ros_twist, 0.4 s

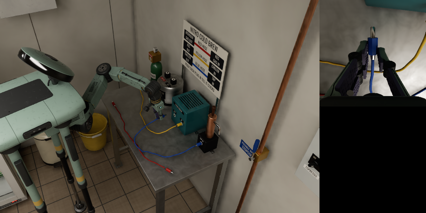R 664 -157 93, 20 -1 -98, -10 -100 -1, 17. Base. Camera -150 -1153 1328, 47 58 -67, 78 -63 0

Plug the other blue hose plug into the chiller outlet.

twist: {linear: {x: 0.046, y: -0.027, z: -0.025}, angular: {x: 0.00, y: -0.01, z: -0.17}}
gripper: {position: 0.008}
cmd_vel: {linear: {x: 0.000, y: 0.000}, angular: {z: 0.000}}
